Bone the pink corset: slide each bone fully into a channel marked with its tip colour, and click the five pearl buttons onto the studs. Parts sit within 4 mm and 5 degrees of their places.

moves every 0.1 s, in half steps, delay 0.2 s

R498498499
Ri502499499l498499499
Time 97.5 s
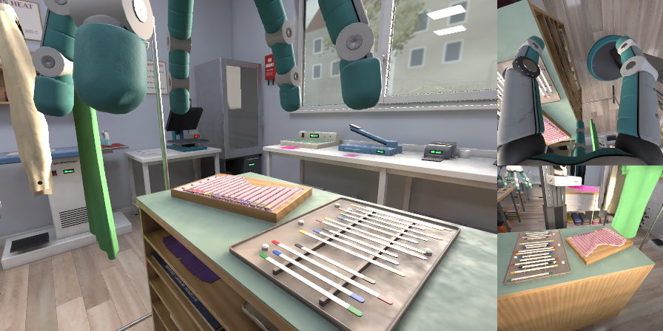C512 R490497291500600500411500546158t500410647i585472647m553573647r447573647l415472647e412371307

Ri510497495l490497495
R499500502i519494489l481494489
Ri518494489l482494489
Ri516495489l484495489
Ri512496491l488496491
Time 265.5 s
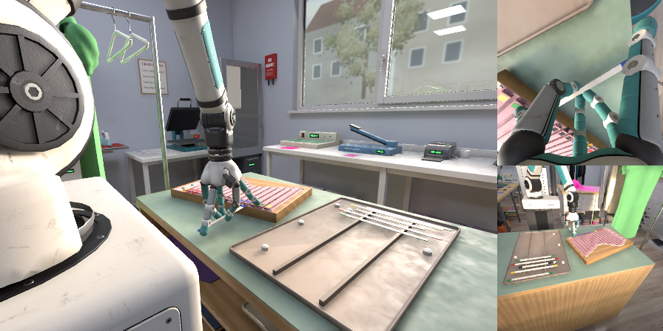C512 R479565402501600501419500559010t500487647i605466636m507510648r492510647l395466636e464424338

hold
R499488498500496500500
R499480498500494500500
R499492498
R501510498m499496498
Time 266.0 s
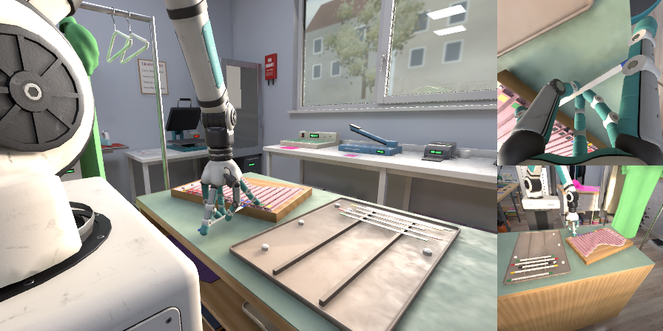C512 R479564402501600501418500558010t500487647i605466636m507510648r492510647l396466636e463423336

R505512505
R511504513
R517496521502500499500
R522494528
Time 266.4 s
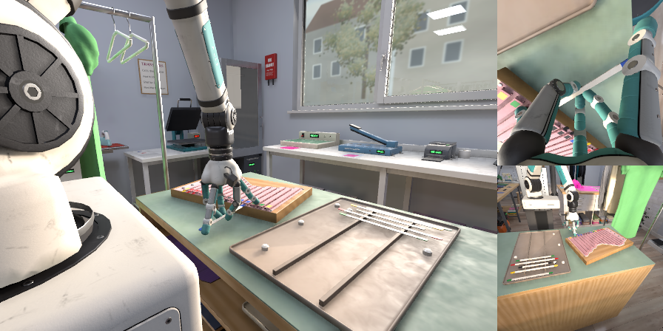C512 R480565403501600501418500557009t500487647i605466636m507510647r492510647l396466636e464424338

R528496536
R530498543502500499500
R527498538
R522496528
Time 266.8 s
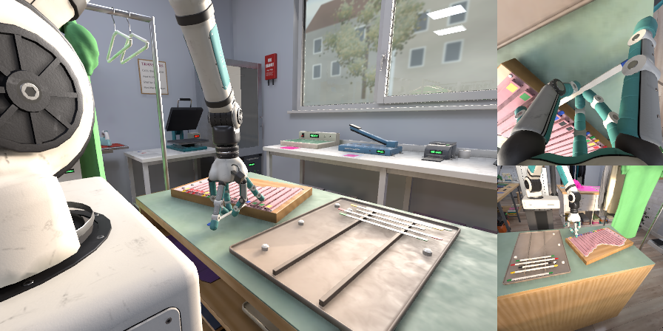C512 R485564410501600502418500557009t500487647i605466636m507510647r492510647l396466637e466427342

R514496518
R506498508
R502498501
hold
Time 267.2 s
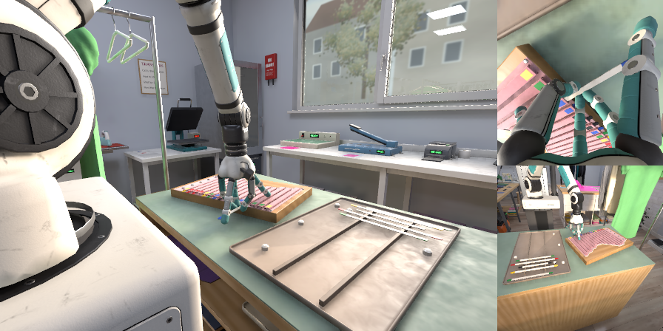C512 R489564416502600503418500557009t500487647i605466636m507510647r492510647l396466637e468430344

hold
hold
hold
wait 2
Rt500502499i502499499m499499499r501499500l498499498
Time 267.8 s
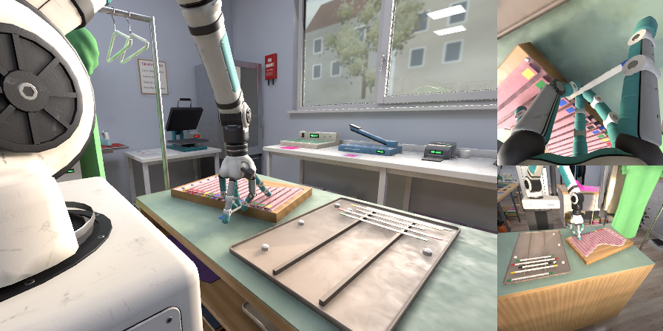C512 R489564416502600503418500557009t500487647i605466636m507510647r492510647l396466637e468430344

Rt500501500i501500500m500499500r501500500l499500500
Rt500499500m501500500r499500500
Rm501501500r499501500
Rt500499500
Rt500499500m501501500r499502500
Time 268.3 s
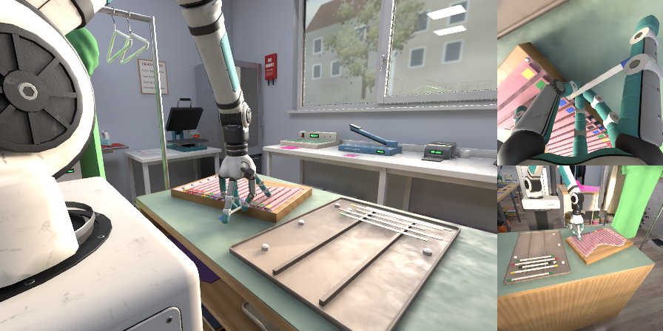C512 R489564416502600503418500557012t500486648i605466636m508511648r492511647l396466637e468430344

Rt500497500m502503500r498503500
Rr499502500l499500499
Rt500498499i504498496l496499497
hold
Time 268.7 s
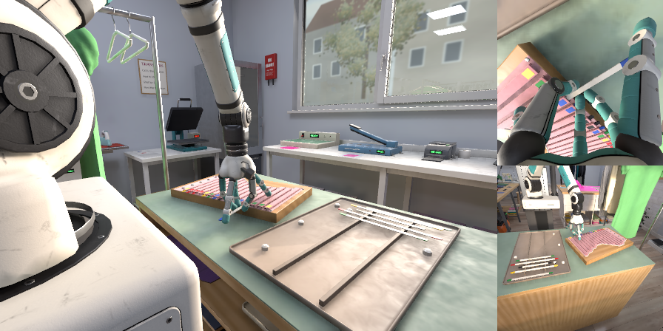C512 R489564416502600503418500557017t500484648i605466637m510513647r491513647l395466636e468430344

R494492490
R488480476
R476478457m500500499l499499499
R466486433t500501500i504499497l497499497
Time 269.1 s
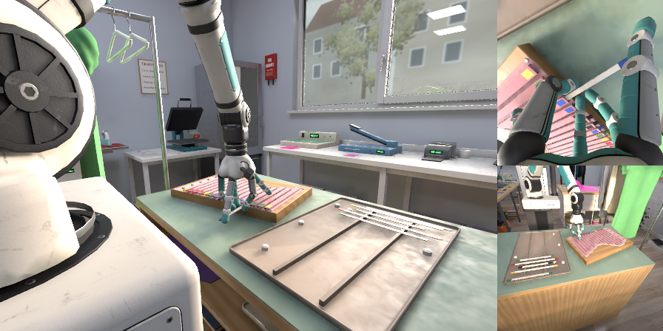C512 R488563414502600503418500557018t500483647i604466637m510514648r491514647l391465633e467428342

R459496419502498499500
R458500415m499500500l497499497
R462500422i504499496l496499496
R468500434i504499496
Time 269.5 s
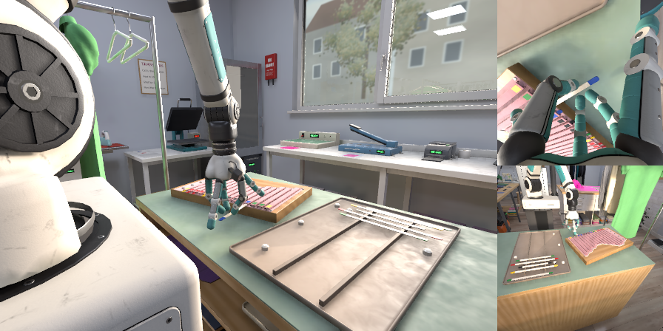C512 R480561399503600504417500556017t500484647i607465634m510514647r491514647l391464632e463420333

R477508453
R490520477i507498494
R504520501500500500500
R515510521
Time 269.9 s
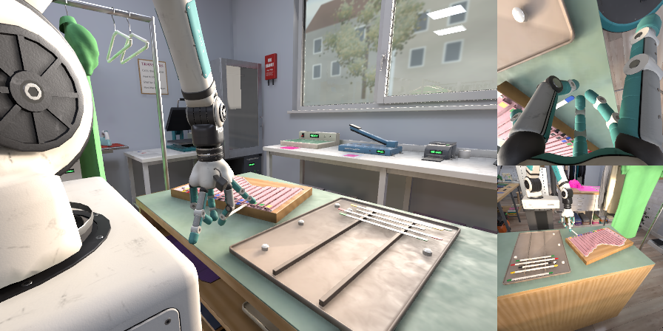C512 R475564389503600504417500556017t500484647i608465634m509514647r491514647l390464632e461418329

R528500536i503499497
R538498551
R544498563r500499500
R547496566
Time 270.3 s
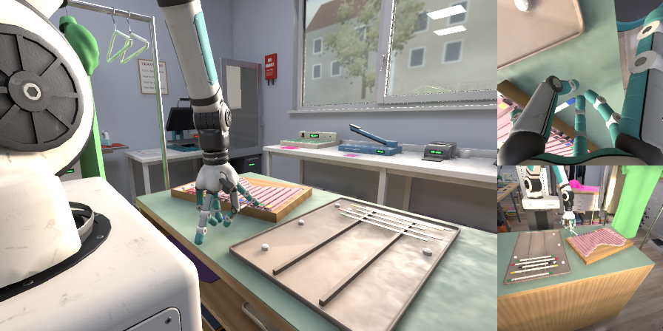C512 R480565397503600504417500556017t500484647i612464630m509514647r491514647l390464632e463421334

R544496561r498498500
R537496549r499500500
R527496538
R520498526
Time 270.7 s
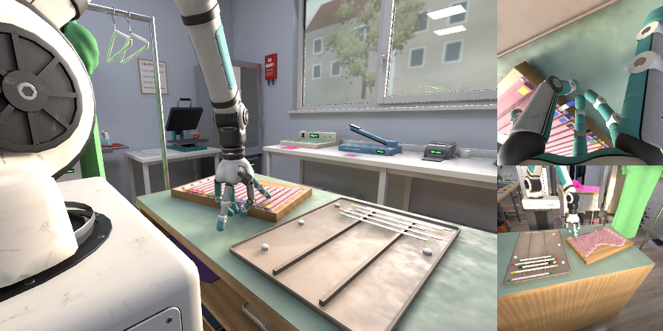C512 R490565410503600504417500556017t500484647i612464630m509514647r490513647l390464632e468427341

R512498516
hold
hold
hold
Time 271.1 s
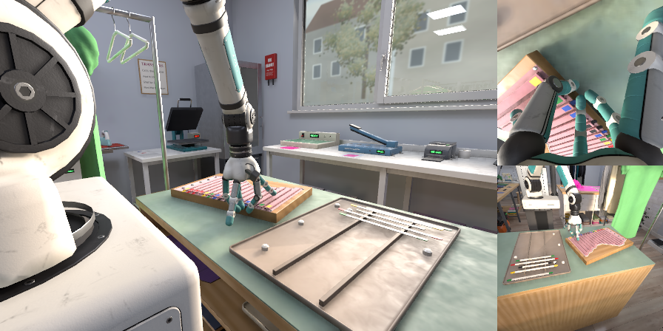C512 R492565414503600504417500556016t500484647i612464630m509514647r493513646l390464632e469429343

R496478493
R495458486500502500500r496500501
R512452485500512500500r498500500
R538462489500524500500r500500499
R556478492500534500500r501500500
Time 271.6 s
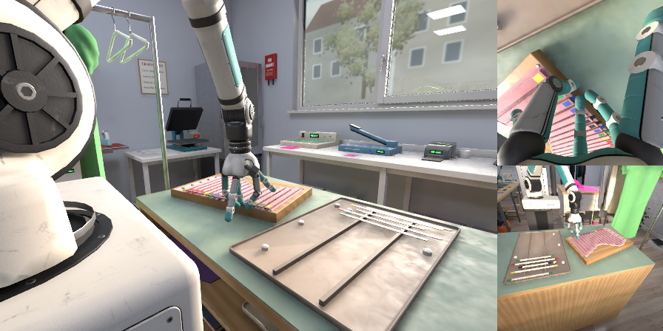C512 R492559413503600504418500557017t500484647i612464630m509514647r490513647l390464632e468425339

R564492494500536500500
R566498494500538500500
R566498494500538500500
R566498492500538500500
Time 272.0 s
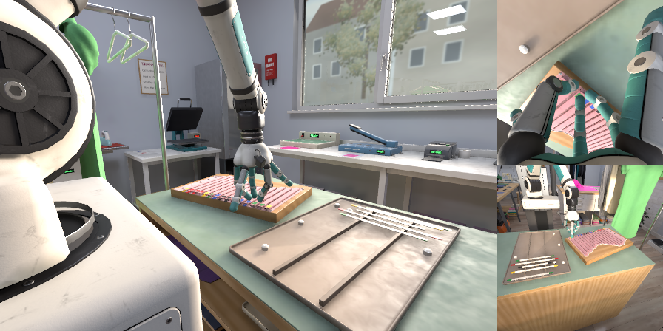C512 R504556411504600504434500575017t500484647i612464630m509514647r490513647l390464632e473426338

R566498492500538500500
R566498494501538498500
R566498494501538498500
R566496494500536500500
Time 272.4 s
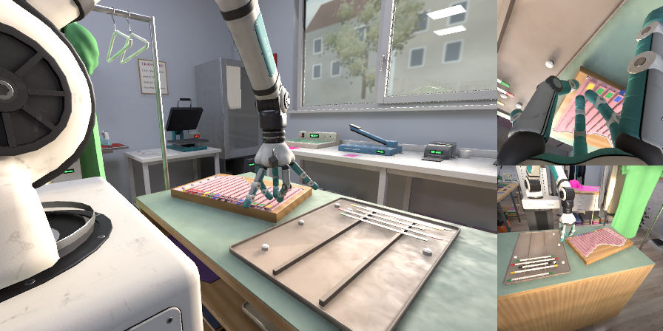C512 R518556411504600502458500591017t500484647i612464630m509514647r490513647l390464632e479429339

R566498492500536500500
R566498492501538498500
R566498492501538498500
R566496494500538500500
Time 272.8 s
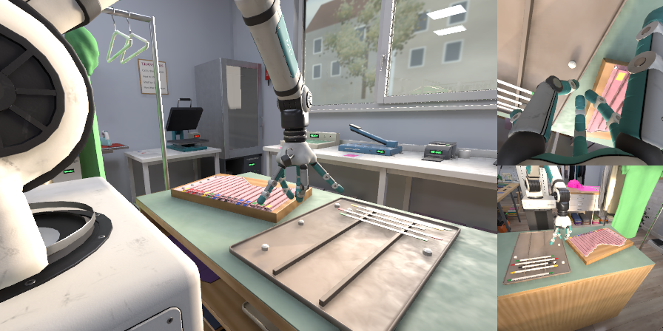C512 R532556410505600501485500599017t500484647i612464630m509514647r490513647l390464632e486433340

R566498494500538500500
R566498492500538500500
R566498492501536498500
R566498494501536498500
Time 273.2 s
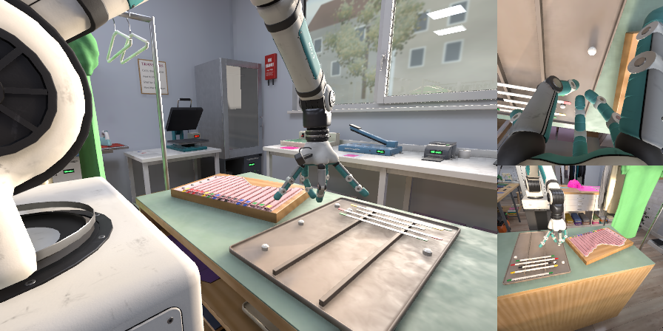C512 R547556409505600499513500599017t500484647i612464630m509514647r490513647l390464632e493438341

R566498494500538500500
R566498494500538500500
R566498492501538498500
R566498492501538498500
